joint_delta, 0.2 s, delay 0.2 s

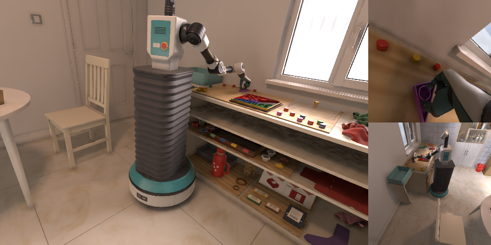R joints 47 12 44 -12 -57 34, 657 -412 839, 1 -1 -100, 81 -59 1, 17, tips 15 25 124, 15 69 125, 7 44 71, -10 40 63, -21 39 56. Torso joints 360. Base. Camera -1129 -728 1215, 82 41 -40, 47 -88 7

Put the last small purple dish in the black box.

R408602730647376409486t500503500i500496500m500500498r500501497l500501498 B500500500
